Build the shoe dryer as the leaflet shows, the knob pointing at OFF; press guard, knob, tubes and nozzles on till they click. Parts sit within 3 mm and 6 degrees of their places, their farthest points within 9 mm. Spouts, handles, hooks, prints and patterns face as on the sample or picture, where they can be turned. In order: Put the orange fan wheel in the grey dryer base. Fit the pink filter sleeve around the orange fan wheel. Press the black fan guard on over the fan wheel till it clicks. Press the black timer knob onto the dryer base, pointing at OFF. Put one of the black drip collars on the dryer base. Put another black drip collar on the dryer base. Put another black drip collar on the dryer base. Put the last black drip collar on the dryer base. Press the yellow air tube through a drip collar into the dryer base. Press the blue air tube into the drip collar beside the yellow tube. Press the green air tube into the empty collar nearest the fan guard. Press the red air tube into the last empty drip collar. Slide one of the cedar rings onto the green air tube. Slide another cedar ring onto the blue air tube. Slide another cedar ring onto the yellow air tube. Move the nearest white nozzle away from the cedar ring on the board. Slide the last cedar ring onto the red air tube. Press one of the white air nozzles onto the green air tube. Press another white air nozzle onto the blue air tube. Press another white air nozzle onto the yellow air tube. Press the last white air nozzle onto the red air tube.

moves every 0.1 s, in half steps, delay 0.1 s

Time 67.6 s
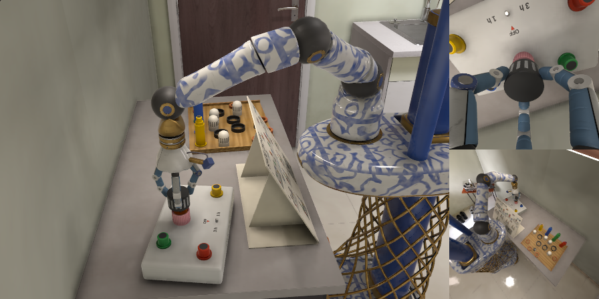C530 R467652453501600499420500440048t500468646i527516646m472516646e542560465

R502512499501498502500
R502522499
R502524499
R501522502
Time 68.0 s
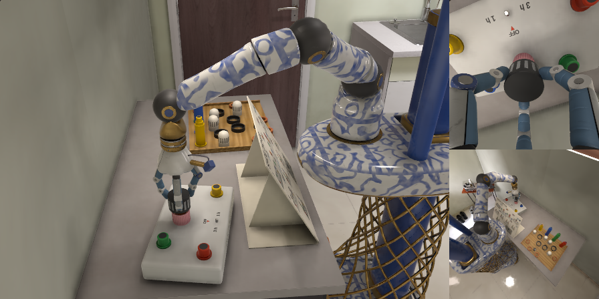C530 R467654453500600500420500440048t500468646i527516646m472516646e542560464

R501528502
R502536499
R500536500
R501532502
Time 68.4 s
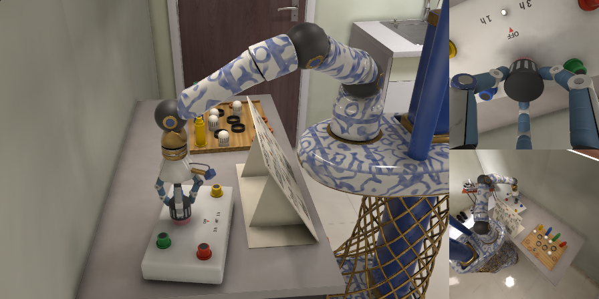C530 R468661453500600500420500440048t500468646i527516646m472516646e540563463

R501526502
R500522500
R500526500
R500532500i466480480m535480480
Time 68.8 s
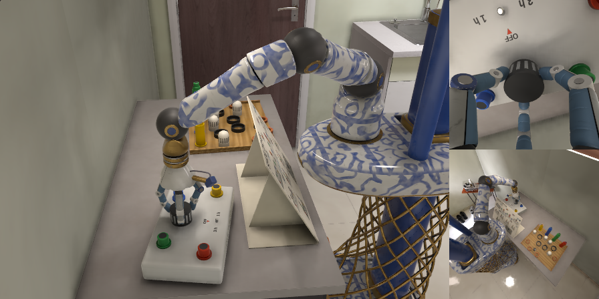C530 R468665453499600500420499440048t500468645i527516646m472516646e539565463

hold
hold
R498518501
R499508503
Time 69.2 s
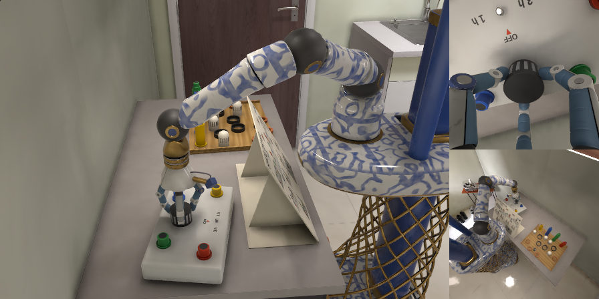C530 R468666453499600499420499440048t500468645i526516645m472516645e539565463

R499500503
R501494502
R501494502
R498494501
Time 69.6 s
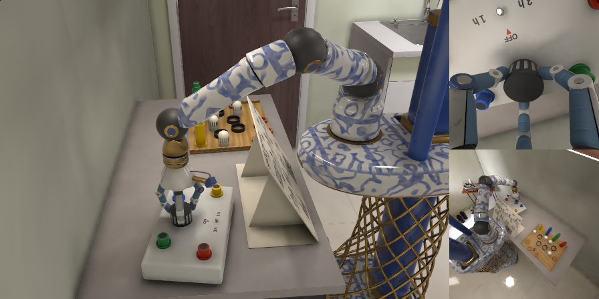C530 R468665453500600499420499440048t500468645i527516646m472516646e539565463

hold
hold
R501494502t500522492i473485487m527484487
Rt500508498i490494497m510494497
Rt500499500i501500500m500500501
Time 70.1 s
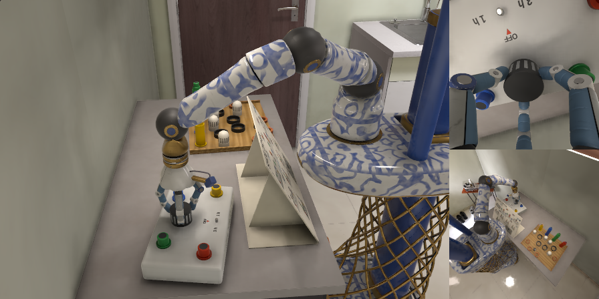C530 R467665453500600499420499440048t500468646i527516646m472516646e539565463

Rt500499500i501500500m499500500
Rt500498499i501501499m499501499
Rt500498499i501501499m499501499
R500500500t500495500i504503500m496502500
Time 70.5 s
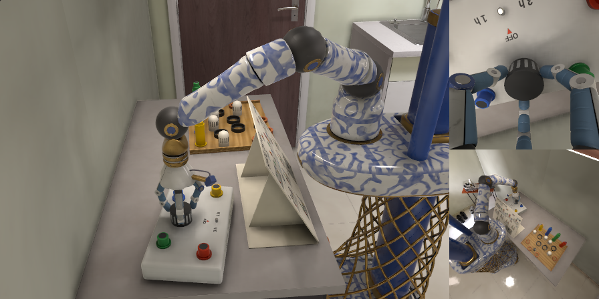C530 R467664453500600500420499440054t500465646i530517646m470517646e539564463

Ri505503500m496502500
Rt500497501
Rm498501500
R500498500e504504494
